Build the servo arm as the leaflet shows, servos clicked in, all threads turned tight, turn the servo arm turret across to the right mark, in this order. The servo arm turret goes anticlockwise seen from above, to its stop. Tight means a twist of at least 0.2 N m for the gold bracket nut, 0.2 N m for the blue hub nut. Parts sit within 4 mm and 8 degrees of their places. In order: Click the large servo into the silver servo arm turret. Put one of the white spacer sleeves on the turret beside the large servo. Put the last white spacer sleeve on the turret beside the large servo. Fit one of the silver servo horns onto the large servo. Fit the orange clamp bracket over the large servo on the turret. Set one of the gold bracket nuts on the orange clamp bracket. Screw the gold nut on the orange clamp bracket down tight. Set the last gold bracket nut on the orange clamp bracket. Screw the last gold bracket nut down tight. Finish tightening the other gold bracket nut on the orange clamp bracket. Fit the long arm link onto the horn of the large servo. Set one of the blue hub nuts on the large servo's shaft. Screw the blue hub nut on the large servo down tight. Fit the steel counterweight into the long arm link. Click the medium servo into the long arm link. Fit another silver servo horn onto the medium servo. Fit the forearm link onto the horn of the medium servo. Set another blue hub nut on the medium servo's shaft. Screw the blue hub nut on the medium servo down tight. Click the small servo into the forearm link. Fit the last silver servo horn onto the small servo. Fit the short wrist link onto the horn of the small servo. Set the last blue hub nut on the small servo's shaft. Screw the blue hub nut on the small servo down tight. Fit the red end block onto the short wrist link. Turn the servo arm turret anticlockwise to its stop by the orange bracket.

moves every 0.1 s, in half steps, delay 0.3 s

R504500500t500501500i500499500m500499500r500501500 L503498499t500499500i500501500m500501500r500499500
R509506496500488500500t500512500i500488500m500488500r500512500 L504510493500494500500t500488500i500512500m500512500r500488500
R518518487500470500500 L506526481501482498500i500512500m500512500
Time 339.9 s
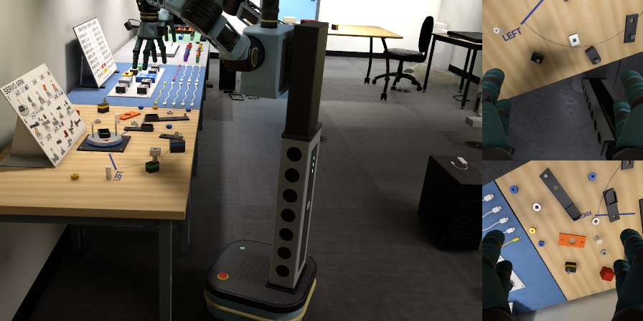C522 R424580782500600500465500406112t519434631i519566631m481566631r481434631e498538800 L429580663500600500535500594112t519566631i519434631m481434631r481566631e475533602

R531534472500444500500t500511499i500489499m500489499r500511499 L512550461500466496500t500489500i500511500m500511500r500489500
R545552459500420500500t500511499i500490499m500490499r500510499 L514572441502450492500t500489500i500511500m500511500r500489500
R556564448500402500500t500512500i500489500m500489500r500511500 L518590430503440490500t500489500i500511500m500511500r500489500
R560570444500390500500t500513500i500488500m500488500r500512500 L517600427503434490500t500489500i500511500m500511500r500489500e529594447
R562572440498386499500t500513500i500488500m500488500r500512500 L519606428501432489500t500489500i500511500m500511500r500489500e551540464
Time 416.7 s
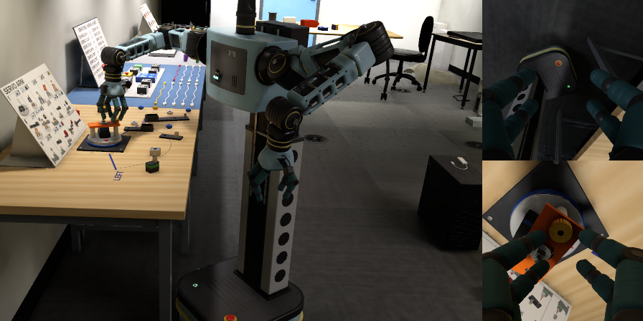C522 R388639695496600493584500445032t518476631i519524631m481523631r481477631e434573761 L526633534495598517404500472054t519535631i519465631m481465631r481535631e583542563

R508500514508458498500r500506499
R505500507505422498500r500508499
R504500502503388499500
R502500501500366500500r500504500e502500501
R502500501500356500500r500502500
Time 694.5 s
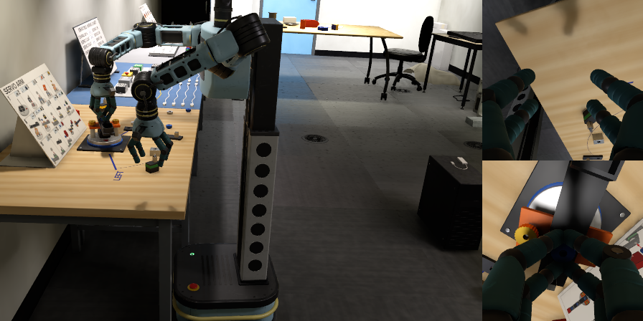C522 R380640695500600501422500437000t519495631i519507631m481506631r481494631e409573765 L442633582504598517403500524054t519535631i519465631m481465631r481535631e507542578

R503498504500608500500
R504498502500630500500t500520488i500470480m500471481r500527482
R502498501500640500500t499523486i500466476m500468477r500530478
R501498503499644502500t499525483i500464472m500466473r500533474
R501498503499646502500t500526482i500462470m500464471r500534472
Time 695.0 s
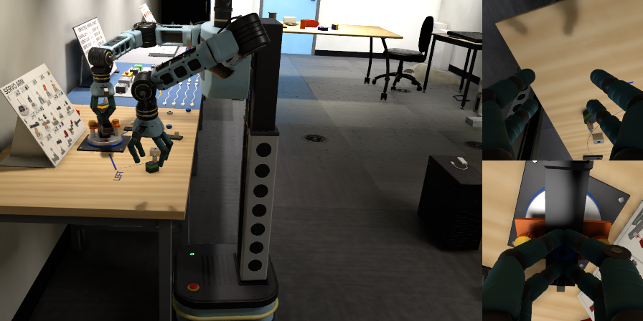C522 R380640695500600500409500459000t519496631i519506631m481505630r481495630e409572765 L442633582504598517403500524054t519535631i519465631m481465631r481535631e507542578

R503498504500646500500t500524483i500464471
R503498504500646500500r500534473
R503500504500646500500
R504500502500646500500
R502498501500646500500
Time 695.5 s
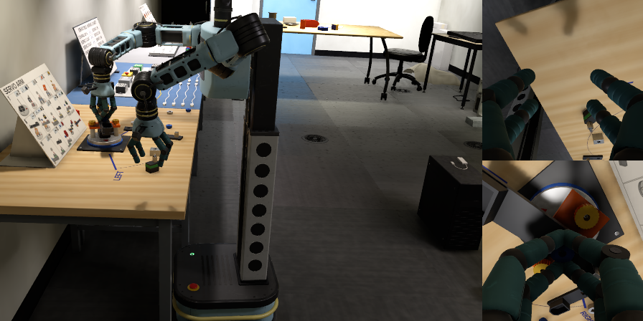C522 R380640695500600500416500554000t519498630i519505631m481505630r481496630e409572766 L442633582504598517403500524054t519535631i519465631m481465631r481535631e507542578

R501498503500646500500i500463470e498496495
R501500503500646500500
R503500504500646500500
R503498504500646500500i500462469
R501498503500646500500
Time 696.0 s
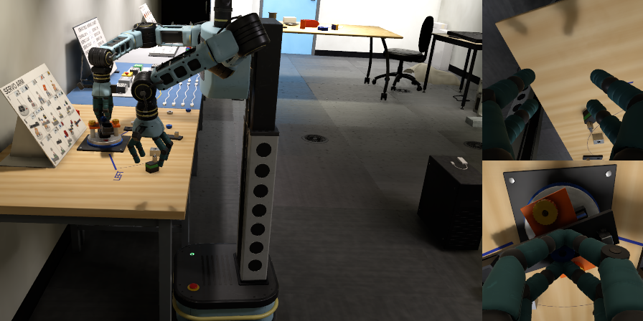C522 R380640695500600500513500599000t519499629i519506631m481505630r481496630e409573766 L442633582504598517403500524054t519535631i519465631m481465631r481535631e507542578

R501498503500646500500
R501500503500646500500
R501500503500646500500
R501500503500646500500
R503500504500646500500
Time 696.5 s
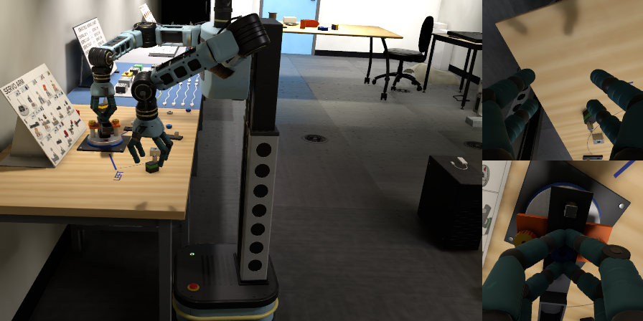C522 R380640695500600500592500540000t519498629i519507632m481505630r481496630e409573766 L442633582504598517403500524054t519535631i519465631m481465631r481535631e507542578

R503498504498646499500m500466472e500496500
R503498504498646499500
R503500504498646499500
R503500504500638500500
R503500504500620500500t499520486
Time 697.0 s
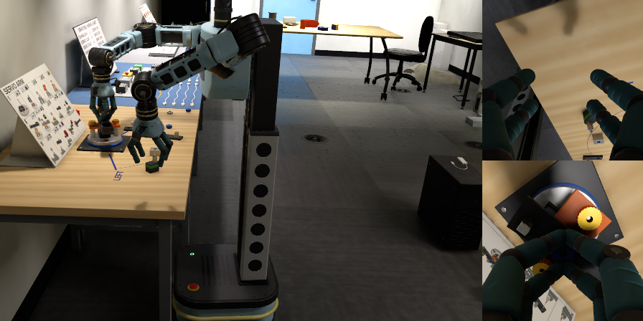C522 R380640695500600500582500442000t519498629i519507632m481504630r481498629e409573766 L442633582504598517403500524054t519535631i519465631m481465631r481535631e507542578

R501500503500588500500r500529476
R501500503500552500500r500529477
Ri500461468m500463470r500528478
hold
hold
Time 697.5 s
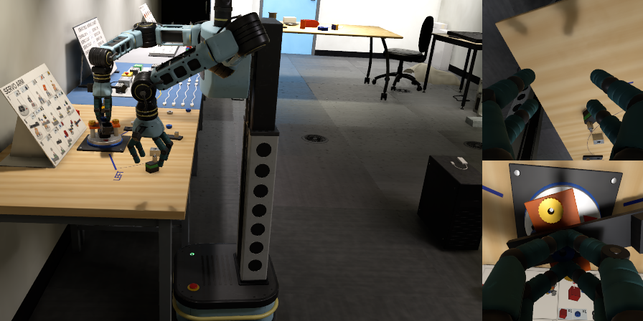C522 R380640695500600500505500400000t519501628i519507632m481506631r481501627e409573766 L442633582504598517403500524054t519535631i519465631m481465631r481535631e507542578

Rt499520487
Ri500460469r500527479
Rt499510493i500471479m500472480r500517488
R504498502t499490501i500495493m500496494r500494500
R504490502t499479503i500515498m500515499r500476504
R503484504500494500500t500477504i500517500m500517500r500475505
R501486503500470500500t500483503m500515501
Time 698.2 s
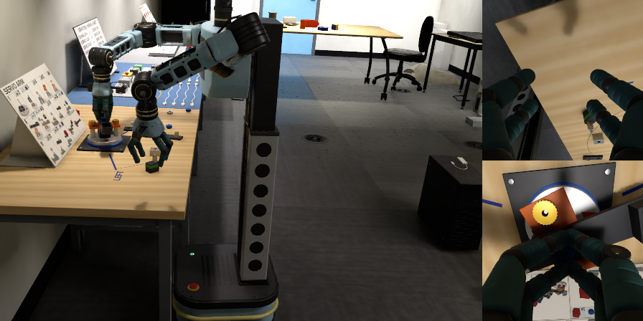C522 R380640695500600500495500400000t519501627i519508633m481508632r481501626e409573766 L442633582504598517403500524054t519535631i519465631m481465631r481535631e507542578

R501492503500438500500
R502498501500400500500
R502498501500372500500
R502500501500356500500
R501498503500348500500
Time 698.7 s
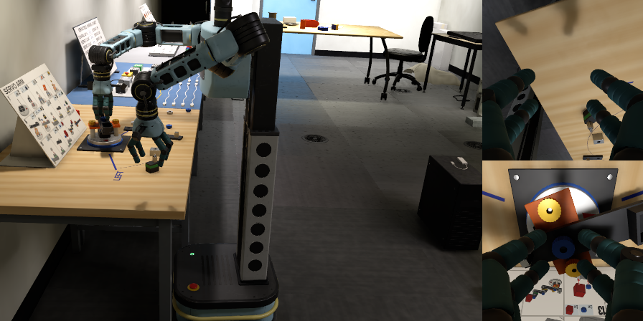C522 R380638696500600500509500400032t519476631i519524631m481524631r481476631e409572766 L442633582504598517403500524054t519535631i519465631m481465631r481535631e507542578

R501500503500346500500
R503498504500344500500
R504500502499344502500
R504498502499348502500
R505500498497364501500
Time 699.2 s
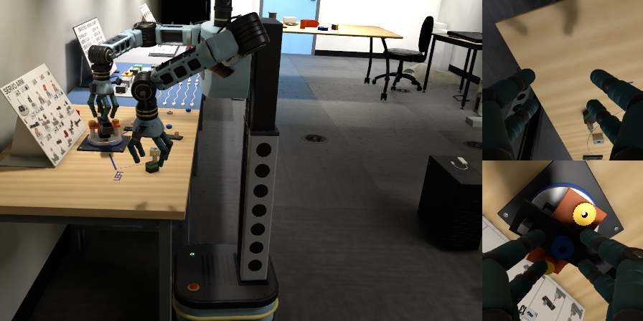C522 R380638695500600500587500451034t519475631i519525632m481525631r481475631e409572766 L442633582504598517403500524054t519535631i519465631m481465631r481535631e507542578

R507498495496388500500
R511498488493426496500
R515496485489462494500
R515496485490486493500
R513498489491498495500
